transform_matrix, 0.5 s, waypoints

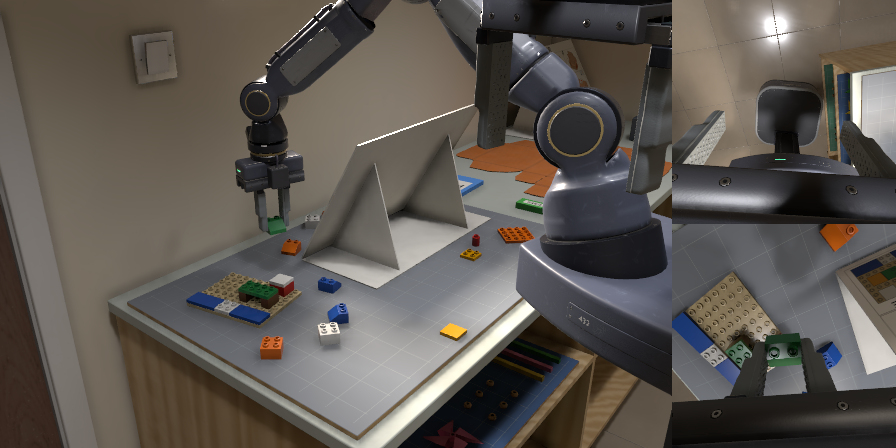R 329 -620 133, 0 0 -100, -100 8 0, 30. L 468 72 454, 0 0 -100, 0 -100 0, 110. Base. Camera 812 327 577, -50 -77 -39, -83 56 -3
right matrix: -0.080 -0.997 -0.003 0.329 -0.997 0.080 0.000 -0.620 0.001 0.003 -1.000 0.133; gripper: 0.030
left matrix: 1.000 0.001 0.000 0.468 0.001 -1.000 0.000 0.072 0.000 0.000 -1.000 0.454; gripper: 0.110
base: 0.000 0.000 0.000

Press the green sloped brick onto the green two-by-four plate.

right matrix: 0.422 -0.906 -0.002 0.402 -0.906 -0.422 0.002 -0.584 -0.003 0.001 -1.000 0.078; gripper: 0.000
left matrix: 1.000 0.001 0.001 0.469 0.001 -1.000 0.001 0.072 0.001 -0.001 -1.000 0.454
